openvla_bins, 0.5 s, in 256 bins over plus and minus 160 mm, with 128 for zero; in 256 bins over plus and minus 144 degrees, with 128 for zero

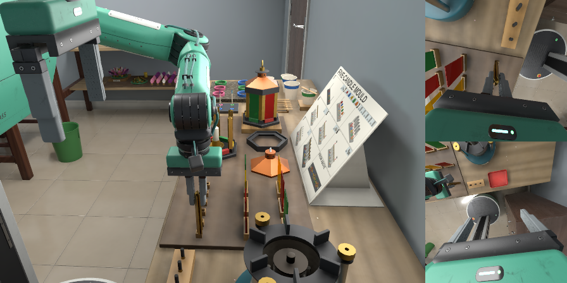R -159 -39 401, 3 89 45, -7 46 -89, 110. L -33 127 757, 4 89 45, -100 0 9, 13. Base. Camera 575, -3 -89 -45

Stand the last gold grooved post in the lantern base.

128 128 128 128 128 128 255 128 85 124 128 124 126 0 128 128 128
